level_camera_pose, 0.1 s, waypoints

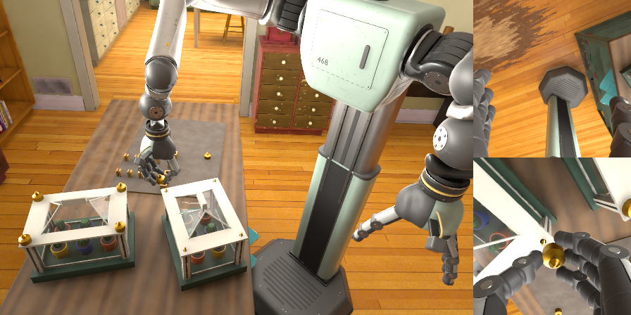R -174 646 722, -2 100 0, -95 -2 30, 20, tips 0 -18 145, 23 11 145, 0 20 147, -23 11 145. L 321 469 365, 1 100 0, -91 0 41, 126, tips 0 76 145, 23 -74 147, 0 -74 147, -23 -74 147. Base. Camera 847, 4 61 79, 100 -6 0
R456662430498600500405498530020t500500500i500500500m500500500r500500500 L580617341501600500409500541126t500500500i500500500m500500500r500500500 B500500500

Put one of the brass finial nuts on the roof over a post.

R458663430498600500403498523005t500505498i500501501m500489496 L580617341500600500409500542126
